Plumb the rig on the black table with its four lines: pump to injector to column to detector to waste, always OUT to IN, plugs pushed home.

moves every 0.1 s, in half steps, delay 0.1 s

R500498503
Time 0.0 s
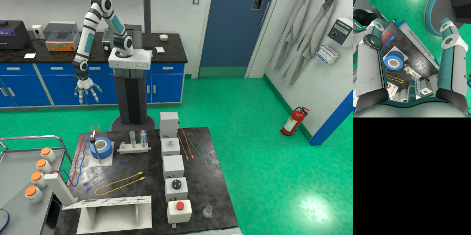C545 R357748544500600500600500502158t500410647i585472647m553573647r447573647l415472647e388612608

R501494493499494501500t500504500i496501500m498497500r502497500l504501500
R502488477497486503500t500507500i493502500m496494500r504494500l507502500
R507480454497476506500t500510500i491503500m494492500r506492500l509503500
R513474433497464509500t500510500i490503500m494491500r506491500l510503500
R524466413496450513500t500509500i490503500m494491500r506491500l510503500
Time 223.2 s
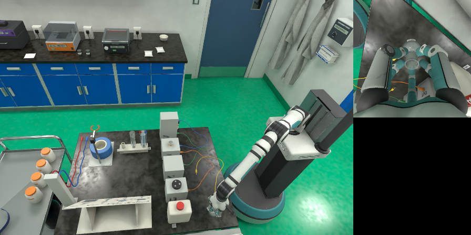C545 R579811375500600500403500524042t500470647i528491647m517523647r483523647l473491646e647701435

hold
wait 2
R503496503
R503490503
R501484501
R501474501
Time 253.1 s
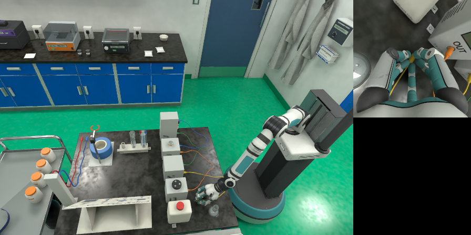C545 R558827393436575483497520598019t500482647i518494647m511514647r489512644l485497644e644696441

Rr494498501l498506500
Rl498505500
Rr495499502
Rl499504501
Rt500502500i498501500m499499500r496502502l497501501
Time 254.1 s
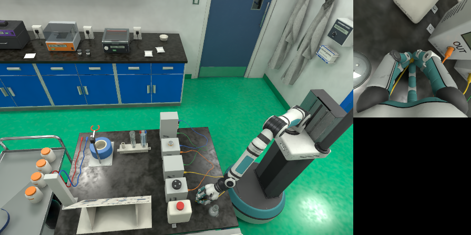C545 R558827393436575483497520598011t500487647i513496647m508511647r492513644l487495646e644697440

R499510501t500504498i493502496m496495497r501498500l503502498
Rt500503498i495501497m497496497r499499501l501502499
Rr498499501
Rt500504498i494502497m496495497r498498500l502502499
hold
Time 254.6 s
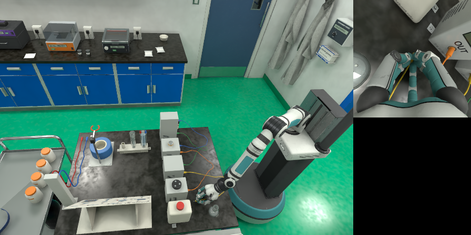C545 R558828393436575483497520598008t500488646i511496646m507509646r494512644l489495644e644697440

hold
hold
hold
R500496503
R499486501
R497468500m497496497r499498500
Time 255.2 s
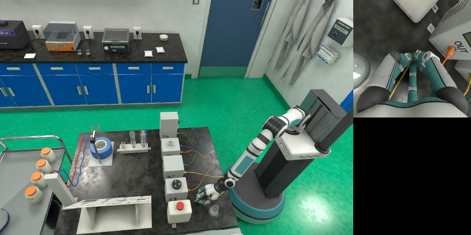C545 R558827394437575483497520598008t500489646i510497646m506509646r493512644l489495645e644696441

R499450499
R501438496499502501500r501498499
R500432489
R496432480499502501500
R498436473500502503500t500502499i497501498m500498499r500499500l501501500
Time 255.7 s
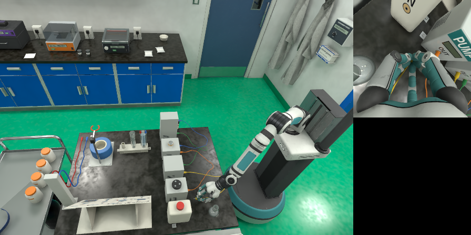C545 R557813391436575483498521598008t500489646i510497646m505508645r492512645l489496645e648686442

R500444462500504503500
R503454450
R504468440499504501500
R508486439499504504500
R510506449l502500499
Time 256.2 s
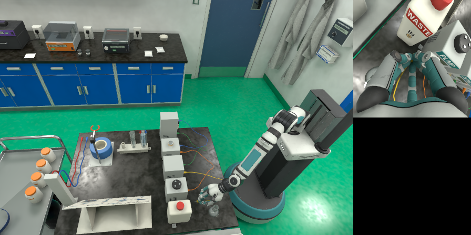C545 R557802378434573485501521598009t500489646i510497646m505509645r491513645l488497645e653686437

R509520464499502501500
R506526481
R507526493
R506520500
R503514503t500499501i501500501m502500502r499501502l497499502
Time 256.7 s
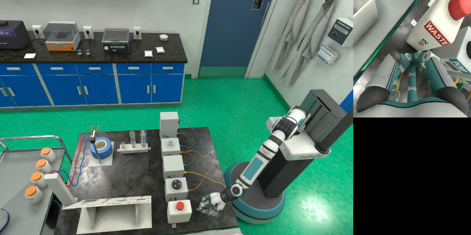C545 R558808371433573486502521598008t500489646i510497646m505509645r491513645l488496645e653693433

Rm502500502r501498502
Rm501500501r502497501
R501498501t500501499i498500499m500499499r501499499l501500500
Ri499500499r502497499l503501499
R503496503t500502500i498501500m499498500l502500500
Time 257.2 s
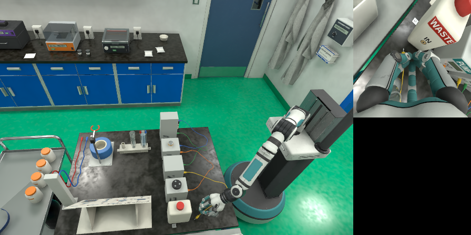C545 R558809371433573485502522598009t500488647i512496647m507510647r492511647l486496647e652693433

R502488504t500505500i495502500m497496500r503496500l504501500
R500476508r503496500l505501500
R502466521500494500500t500506499i492502501m495493501r504495499
R505458535500486500500t500506499i492502501r505494501l507502501
R516466548501482499500r506493501l509503501
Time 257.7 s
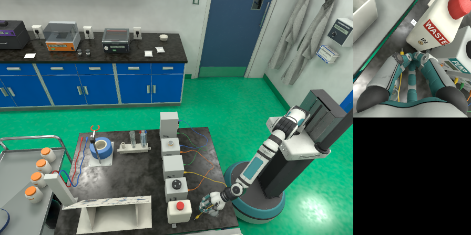C545 R558805372433573484500521598006t500490648i511497649m506509649r493510648l489496648e653689435

R527478556501480499500t500507496i488504495m493490495r506493495l509503495
R533492555501480499500t500508496i487504495m493489495r506492493l510503493
R539502550500484497500t500508496
R543512542500486497500t500508496
R545518539501484499500m493490495
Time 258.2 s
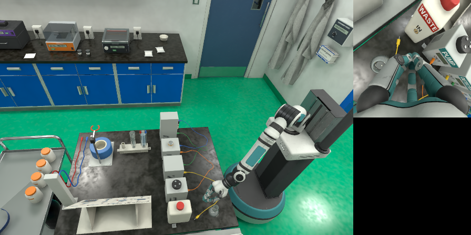C545 R566801386438574473483521596003t500491649i509497651m504508651r493508649l490497649e654675445

R549526535501484499500i489504495l509503495
R556534531501484499500t500507496i490504495m493490495r505492495
R559546522501482499500i490504495l508503495
R557556515500482497500i490504495
R544554506499486499500t500506496i491505495m493490494
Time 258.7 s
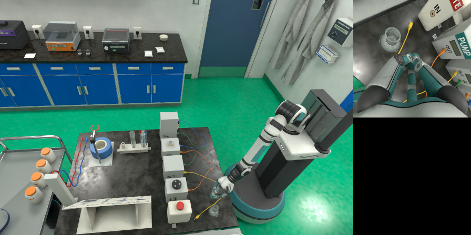C545 R581811393444575465469520593003t500491648i508498651m503508651r492508649l489497649e653675446

R528546499500492500500m493490494
R515534495i492505496m493490494r505493495l508503495
R507522496t500506496m493491494
Rr505493494l507504495
R501500501t500505496i493505496
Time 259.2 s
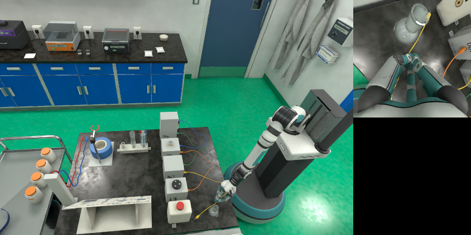C545 R586822392446575462464520591003t500490648i508498651m500506650r489508649l489496649e651681442

Ri493505496
Rm497493496r507493495
R501500501r507493495l506504495
R503508500500498500500m498494497
R503516500500496500500t500505497i494505497r507493495l506504496
R501520501m498494497r507493495
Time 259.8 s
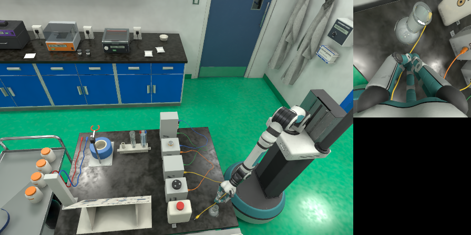C545 R586823392447575462463520591003t500490647i508499651m498504648r487507649l488495648e651683442

R501518501i495504496r506493495
R501514501i495504495
R501512501t500507497i490505495m497492496r508492495l509505495
R501514501t500510495i485505491m495489494r510490493l512506493
R500514500r510490493l512507493
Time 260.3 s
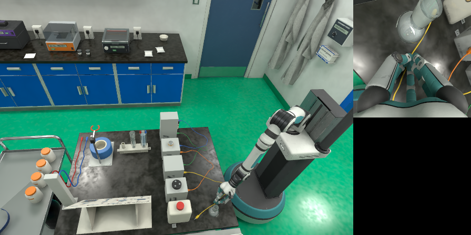C545 R586827392447575461463520591000t500490647i511499652m500502648r489506647l489495647e649685441

R503512503499496499500t500511495i483505491r510491494l512507493
R506512505499492499500i483505491r510491494l513507493
R512512511500486500500i482505491r510491494
R515510516500482500500t500511495
R518510525501476499500m493491494r509491494
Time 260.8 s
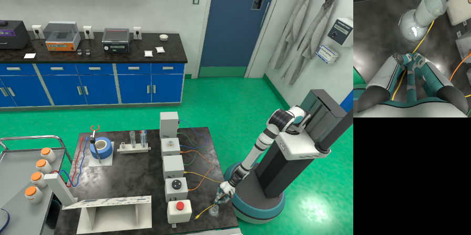C545 R587827392449575458457520588000t500490648i511498652m501502648r492506647l490495648e648685442

R521510530501472499500i480506490
R521510533501470499500t500512494l513507492
R517510532501470499500
R515510533503470497500i479505490r510491494l514507492
R514510535503470497500
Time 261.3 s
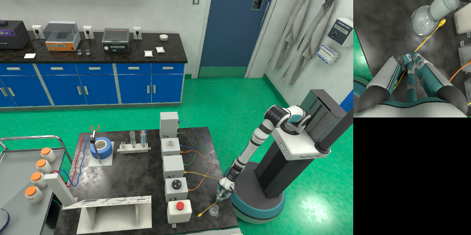C545 R590827398461574445435520573000t500491648i512498652m502502649r493505647l490495648e643684451

R511510538501470499500
R508510541501470499500
R507510548503472497500
R506510555503472497500
R503510558503474497500
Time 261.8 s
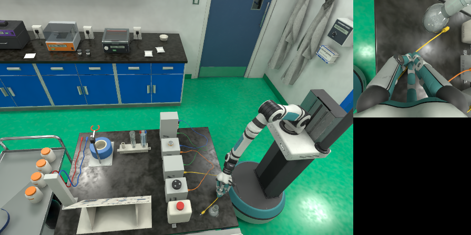C545 R592827407477575437418520553000t500491648i511497652m502502649r493505647l490495648e637685462

R501510558501478499500t500512494
R498510558501482499500
R496510557501484499500
R497510550503488500500
R497510541503492500500
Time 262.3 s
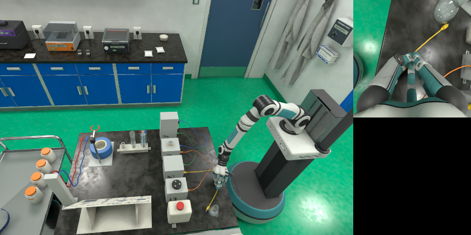C545 R591827420489574434410520537000t500491649i511497652m502502649r493505647l490495648e633686472

R498510531503494500500
R499510524
R502510515
hold
hold
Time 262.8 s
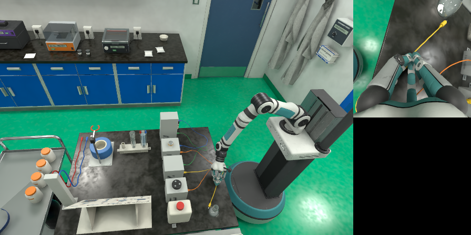C545 R590827425491575434408520534000t500491649i512497652m502502649r493505647l490495648e633686475

R503510514501498499500
R501510523501496499500
R495510531503496500500
R493510540503494500500
R492510541503494500500
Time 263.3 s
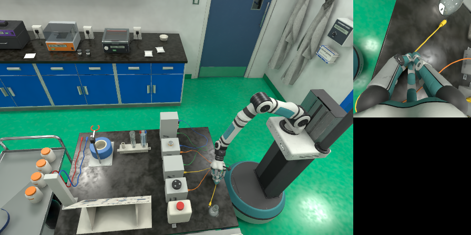C545 R590827429493575434407520532000t500491649i512497652m502502649r494505647l490495648e632687479

R490510540503494500500
R493510531
R495510523501498499500
R498510514503498500500
hold
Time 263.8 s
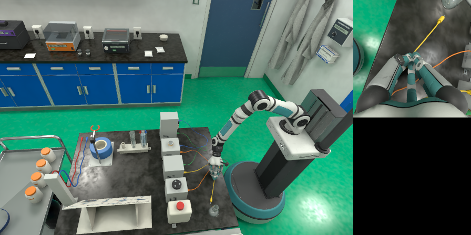C545 R587827436497575434406521528000t500491649i512497652m502502649r494505647l490494648e631687483

Rr509492493
hold
R500506506m492491494l513507492
R502492504500502500500t500506495i486504493m496496496r505496495l508505494
R501472499500504500500t500496497i498500495m504506499r500505498l498502497
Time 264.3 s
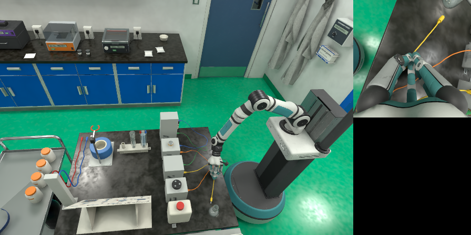C545 R587827436497575434406520528000t500491649i511497652m502502649r493505647l490495649e631687483

R498452482501508501500t500489498i508496495m510513498r496510499l492499498
R499440463501514501500i512495497m513516501l492498499
R497448442500516500500i509497497m509511500l493498500
R492466427500518500500i505498498
R489490418500518500500t500499500
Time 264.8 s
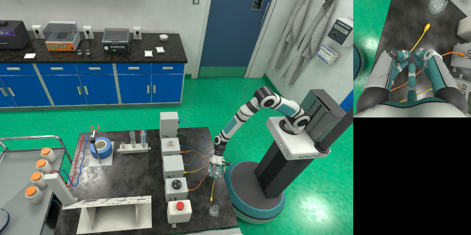C545 R586815427490576435410520538023t500481646i520494648m511516648r488516647l482494647e638677475

R487506420499518501500i500500499
R491520434499514501500
R493524452500512500500
R495524473
R497518486
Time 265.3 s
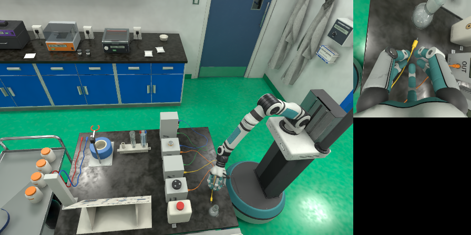C545 R582819409481576438416520550024t500480646i520494646m511516647r488516647l481494647e638682465

hold
R501500499499500501500
R501498501
hold
R500498500
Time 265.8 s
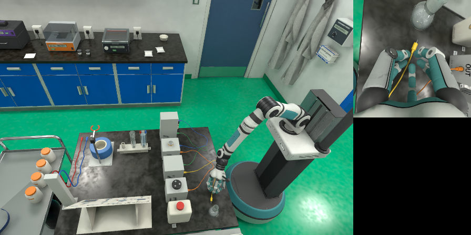C545 R582821408481575437416520550024t500480646i520494646m511516647r488516647l480494647e638683464

R497498483500498500500
R490498466500496500500
R489506459500494500500
R487514461500492500500
R492520473
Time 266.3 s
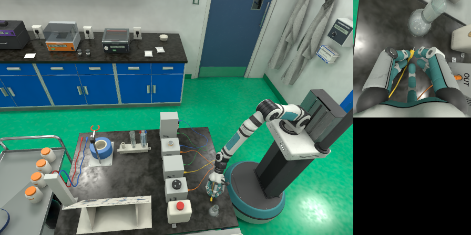C545 R579823399484576437414520546024t500480646i520494646m511516647r488516647l480494647e637688460

R498520487
R501518499
R500512500
R501508501
Rr497502501
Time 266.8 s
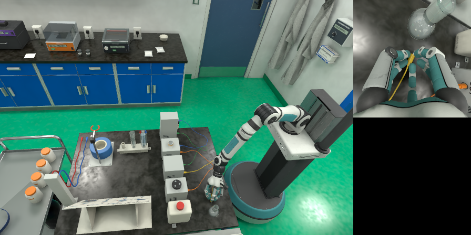C545 R579827397484576437413520546022t500480646i520494646m511516647r491515645l484493645e636691458

R501504501r496503502l496501502
Rl495501502
Rr495504503l494502503
R501504501t500502500i497501500m498497500r498500502l499502502
R501506501t500504500i496501500m497495500r500498502l501502502
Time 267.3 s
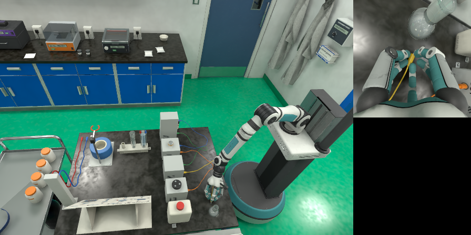C545 R579827397484576437413520546021t500480646i519494646m511516647r491514645l484493645e636691458

R501508501t500504500i495501500l502503501
R501508501t500504500i495502500m497495499r497502501l497501501
Rt500504500i495502500
R503508500t500504501i496502500r495503502
Rt500502499i497501498m497497498r499498501l501503500
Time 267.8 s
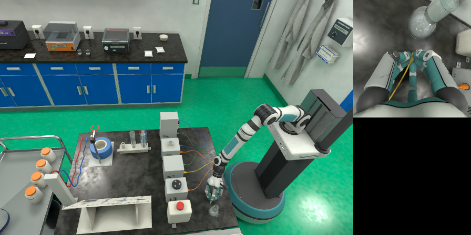C545 R579828397484576437413520546011t500486647i513496647m508510647r494512644l489493644e635692458

Rt500502498i496501497m496496497r500496500l503504500
Ri498501497m497497497r499497500l501503500
Rt500501498m497498498l500503500
Rt500501499i499501499
hold
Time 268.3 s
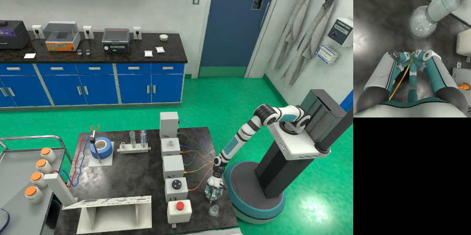C545 R579828397484576437413520546010t500485645i512496645m508509645r496511644l490494644e635692458

hold
hold
hold
hold
hold
Rm498498498
Rt500501499
hold
Rl499503500
hold
Rr497498501
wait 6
Rl499504501
hold
hold
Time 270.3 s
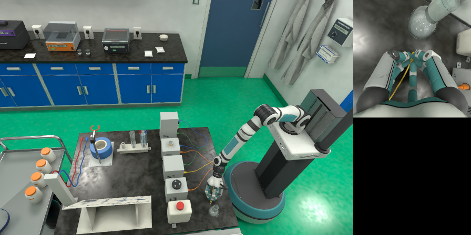C545 R579828397484576437413520546010t500485645i512496645m508509645r496511644l490494644e635692458

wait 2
Rt500502499i497502498m496497498r498497499l500504499
hold
R501504501t500503499l501504499
R501496501
R501484501r499497500
